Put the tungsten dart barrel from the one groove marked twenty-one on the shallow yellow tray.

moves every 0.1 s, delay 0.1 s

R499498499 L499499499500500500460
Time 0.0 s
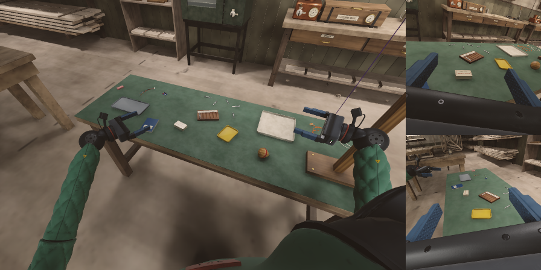C547 R591613374418507557556487582110e614670235 L431636401576507564564504424110e380669246

L503499502498499501460
L510501507496498502460
L517503513493496503460
R500499498 L524506519489495504460
L529507522487494505460e507494530
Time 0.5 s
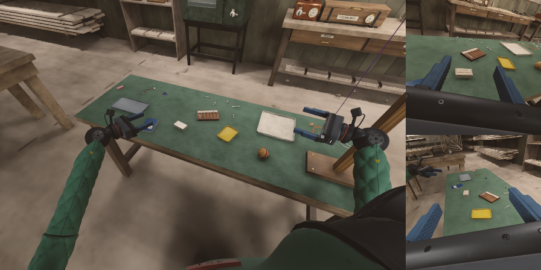C547 R591613374418507557556487582110e615670235 L437638406573515567567500426070e379668249

L531508523486493505460e515496533
L534508524485492506500e522497536
L533509524485491506500
L533509523486490506460
L534510523486490506500
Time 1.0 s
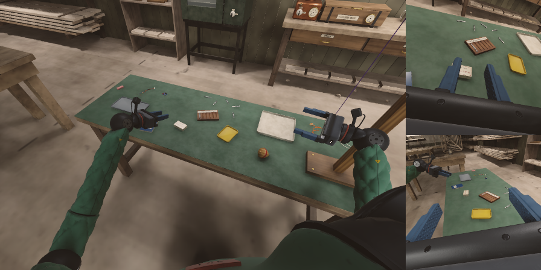C547 R591613374418507557556487582110e614670235 L455644419560540569578489438028e388666266

R499498499 L532509522487490506500
L533510523486490506500
L533512522487489506500
L533512522487489506500e543490536
L532513521488489506500
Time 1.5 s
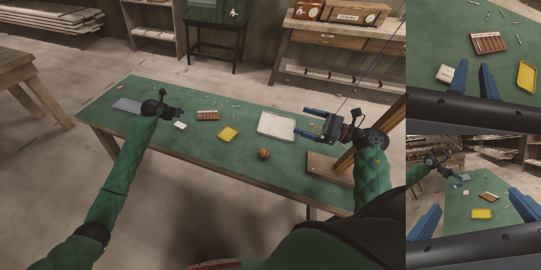C547 R590613374418507557556488582110e614670234 L473650431542563566589485458020e406663284

L530514521488488507500e527480538
L529516522488488507500e508468544
L527519523489488507500e499459549
L523522521489488506500e500456548
L521525521489488506500e506454548
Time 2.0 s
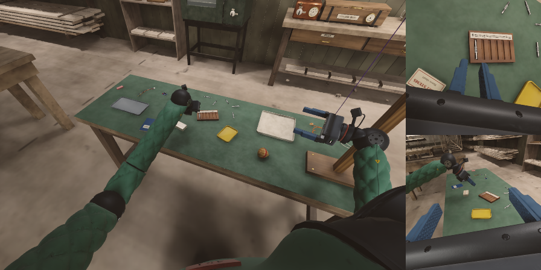C547 R590613374418507557556487582110e614670234 L489661444519580557598490481020e416650304

L516525519491489506500e511455543
R500498498 L510524517492490506500e514458537
L504519511494492504500e515469527
L500514507496494503500e514479518
L499507502498497502500e511488510
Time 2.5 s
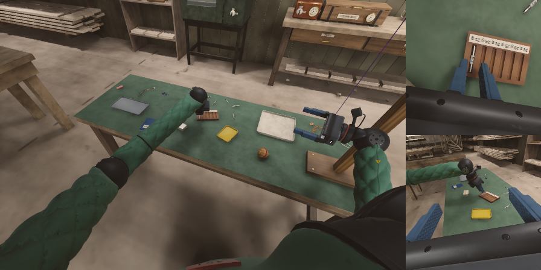C547 R590613373418507557556488582110e613670233 L495674453501589546600499501020e420629324

hold
L499498499
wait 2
L500498499
hold
L500496498
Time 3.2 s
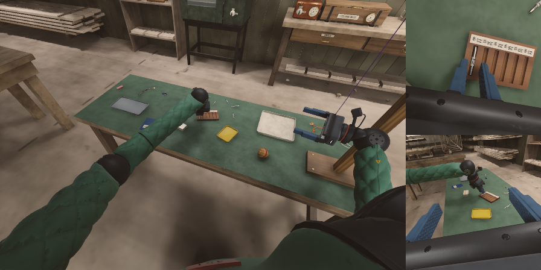C547 R590613373418507557556487582110e613670234 L495675454499589545600500502020e421627326

hold
hold
hold
L499499499
L499501499e504495504
L499503499e502493505
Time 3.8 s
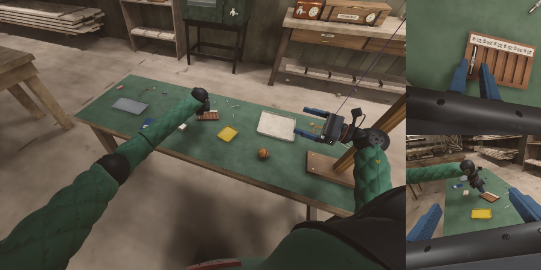C547 R590613373418507557556487582110e613670234 L495675453499589545600500502020e421627326

L498503499e501492506
L499503498e502493505
L500503498e503493505
L500502499e503492506
L499501499e502491506
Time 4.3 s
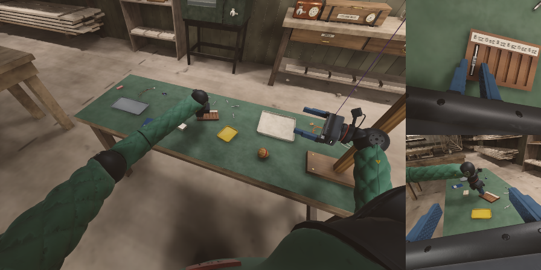C547 R590613373418507557556487582110e614670234 L495678453499589545600500503020e419624327

L499501499e503492506
L499501498e505495504
L499500498
L500500499
L500501499
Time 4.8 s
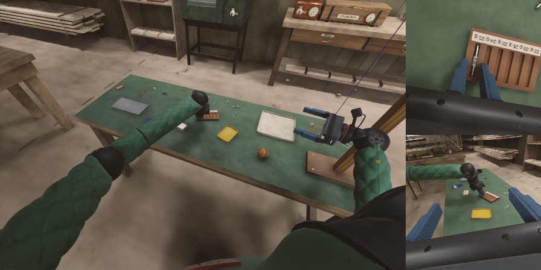C547 R590613373418507557556487582110e613670233 L494679453499589546600500502020e417621329

L499498499
hold
hold
hold
hold
hold
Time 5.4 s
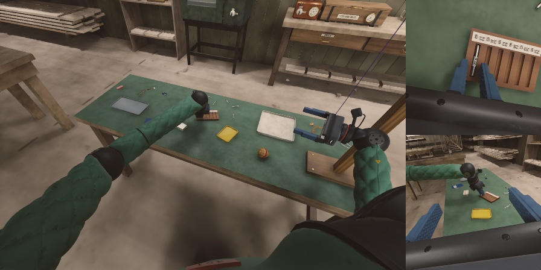C547 R590613373418507557556487582110e613670233 L494679453499589545600500502020e417621329

L500499499
hold
hold
L500499499500500500486
hold
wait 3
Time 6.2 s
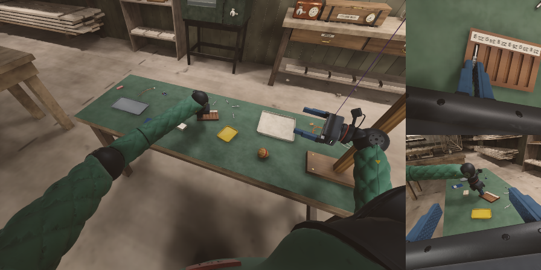C547 R590613373418507557556487582110e613670234 L495679454499589545600500502005e418621329

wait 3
L499494498
L500488498
L504479495500501499500
L510475489500502500500
L521475479500504500500
L531480471499505500500
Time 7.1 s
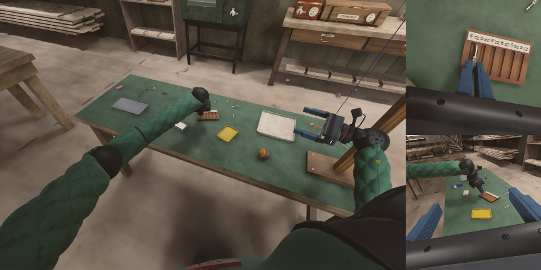C547 R590613373418507557556487582110e613670233 L497672451500589545600500501005e415620329

L536486466499505500500
L538491465499504500500
L537496466500504500500
L537500465500505500500
L536506465499505499500
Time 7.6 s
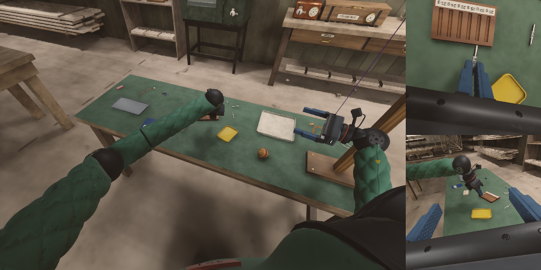C547 R590613373418507557556487582110e613670234 L515666435503589545600500493005e417622328

L534509467499505499500
L529513472500504500500
L523516478500503500500e510498503
L513517487500503500500e505494505
L504512495
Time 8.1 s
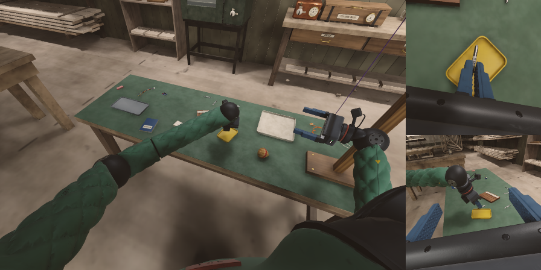C547 R590613374418507557556487582110e613670234 L532673419507590544599500485005e422626326

L501507497
L500501498
hold
hold
hold
hold
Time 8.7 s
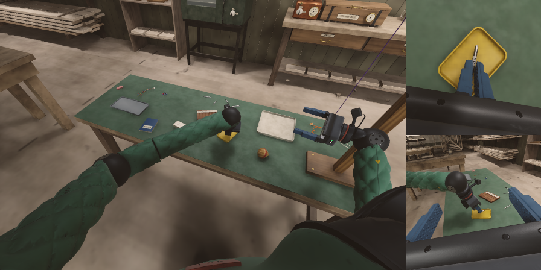C547 R590613373418507557556487582110e613670234 L533677417508590544599500483005e422626326

hold
L498498499
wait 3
L500499498
L500501498
L500503498
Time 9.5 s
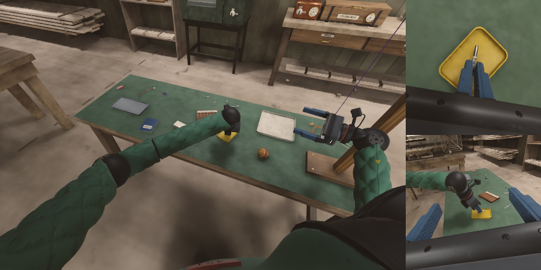C547 R590613373418507557556487582110e613670234 L533677417508590544599500483005e421626326

L500503498
L500502499
L499502499
L499502499
L499502498
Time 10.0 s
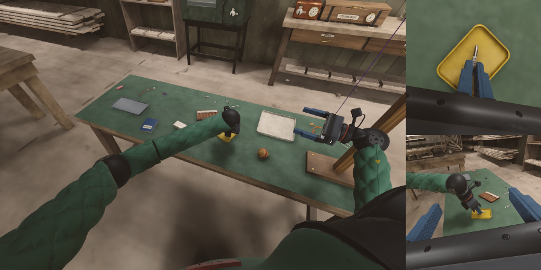C547 R590613373418507557556487582110e613670234 L533680417508590544599500483005e422627326

hold
L500500499
L500500499
L499501499
L499498499
hold
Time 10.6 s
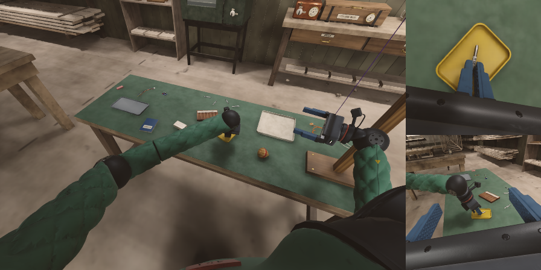C547 R590613374418507557556487582110e613670234 L533681417508590544599500483005e422628325

hold
hold
hold
hold
L499498499500500500521
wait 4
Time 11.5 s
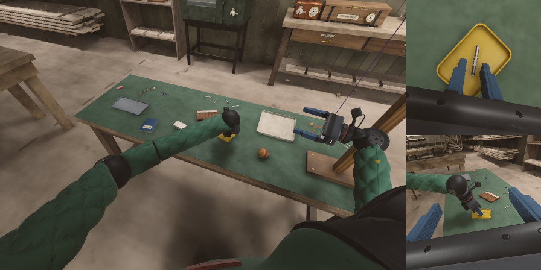C547 R590613373418507557556487582110e613670234 L533681417508590543599500483026e422628325

hold
L500495498
L500488498
L499479496
L498468493
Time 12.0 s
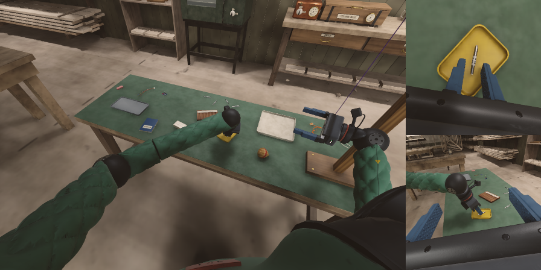C547 R590613373418507557556487582110e613670234 L533678417508590544599500483026e422627326

L498460488
L497455483
L497459481
L497468484
L498478489
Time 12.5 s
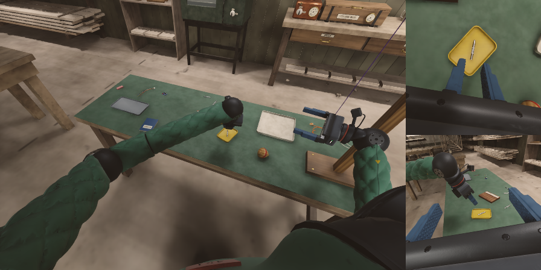C547 R590613373418507557556487582110e613670234 L532658410508590544599500483026e416622328

L499490494
hold
hold
L499498499
hold
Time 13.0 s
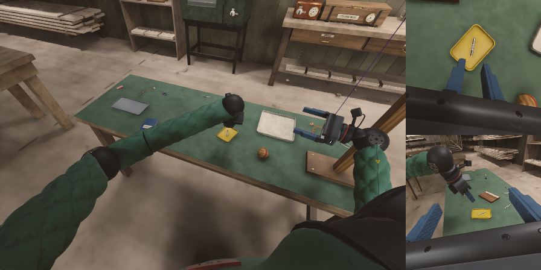C547 R590613374418507557556488582110e613670234 L531654408508590543599500483026e415620329

hold
hold
hold
hold
hold
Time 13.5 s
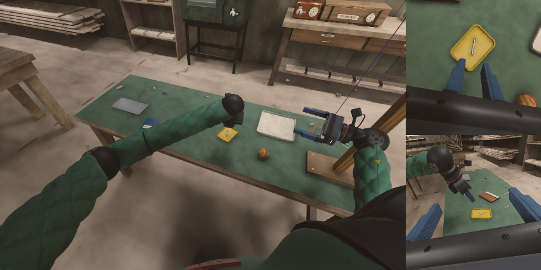C547 R590613374418507557556487582110e613670234 L531654408508590543599500483026e415620329

done
